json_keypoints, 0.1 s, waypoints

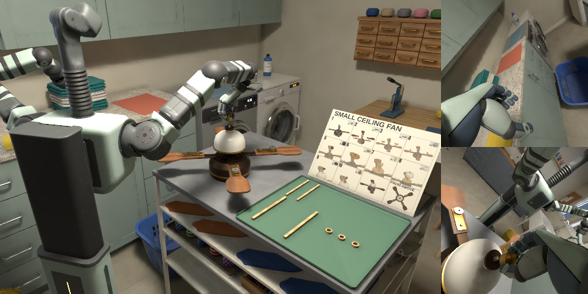R 479 -353 258, 0 3 -100, -70 72 2, 20, tips 13 20 105, 18 53 105, 3 52 105, -10 48 102. L 426 331 282, 0 0 -100, -99 -17 0, 48, tips 13 -9 104, 17 -70 106, 4 -70 105, -10 -71 103. Base. Camera -764 -667 712, 87 25 -42, 27 -96 -1
{"right": {"points": [478.7, -357.1, 377.6, 492.8, -367.4, 257.2, 465.0, -338.8, 258.2], "thumb": [12.6, 20.2, 104.6], "index": [17.7, 53.3, 105.1], "middle": [3.3, 52.3, 105.4], "ring": [-10.4, 47.6, 102.3]}, "left": {"points": [425.1, 330.6, 402.4, 392.0, 324.8, 282.3, 459.1, 336.2, 282.5], "thumb": [12.7, -9.1, 104.3], "index": [17.3, -69.9, 105.6], "middle": [3.5, -69.5, 105.2], "ring": [-10.5, -70.6, 102.6]}, "base": [0.0, 0.0, 0.000]}

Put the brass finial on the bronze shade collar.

{"right": {"points": [471.3, -362.7, 367.8, 480.1, -367.0, 247.6, 463.0, -349.4, 248.2], "thumb": [12.9, 30.3, 102.6], "index": [17.3, 48.9, 104.0], "middle": [3.8, 47.0, 103.6], "ring": [-10.7, 48.4, 102.3]}, "left": {"points": [425.4, 331.6, 402.2, 392.3, 324.9, 282.1, 459.4, 336.9, 282.3], "thumb": [12.8, -8.2, 104.1], "index": [17.9, -70.3, 104.8], "middle": [3.3, -70.0, 105.7], "ring": [-10.4, -70.7, 102.6]}, "base": [0.0, -0.5, 0.000]}
